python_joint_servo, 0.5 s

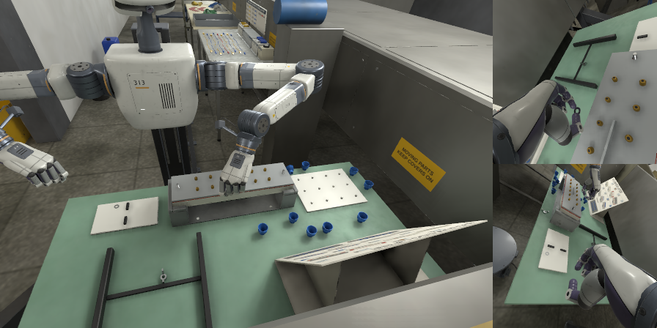R joints 80 88 -73 123 116 -66 -39, 395 -295 173, 0 0 -100, 34 94 0, 10, tips 18 29 106, 18 65 108, 7 44 74, -10 40 66, -22 39 59. L joints 108 65 -112 123 80 -46 22, 491 198 134, 1 0 -100, -77 64 -1, 3, tips 18 -33 107, 19 -58 108, 6 -45 65, -10 -42 57, -22 -41 52. Torso joints 633. Base. Camera 990 97 690, -73 21 -65, 24 97 5
right.servo_j([1.389, 1.536, -1.266, 2.146, 2.016, -1.153, -0.673])
right.gripper.move(0.010)
right.move_thumb(0.018, 0.029, 0.106)
right.move_index(0.018, 0.065, 0.108)
right.move_middle(0.007, 0.044, 0.074)
right.move_ring(-0.010, 0.040, 0.066)
right.move_little(-0.022, 0.039, 0.059)
left.servo_j([1.882, 1.143, -1.949, 2.140, 1.391, -0.803, 0.390])
left.gripper.move(0.003)
left.move_thumb(0.018, -0.033, 0.107)
left.move_index(0.019, -0.058, 0.108)
left.move_middle(0.006, -0.045, 0.065)
left.move_ring(-0.010, -0.042, 0.057)
left.move_little(-0.022, -0.041, 0.052)
torso.move(0.633)
base.move(0.000, 0.000, 0.000)

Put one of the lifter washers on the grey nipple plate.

right.servo_j([1.389, 1.535, -1.266, 2.146, 2.015, -1.154, -0.671])
right.move_index(0.018, 0.064, 0.108)
right.move_middle(0.007, 0.043, 0.073)
right.move_little(-0.021, 0.039, 0.059)
left.servo_j([1.913, 1.543, -1.882, 2.134, 1.669, -0.948, -0.123])
left.gripper.move(0.000)
left.move_thumb(0.018, -0.036, 0.105)
left.move_index(0.019, -0.054, 0.106)
left.move_middle(0.007, -0.045, 0.065)
left.move_little(-0.021, -0.041, 0.052)
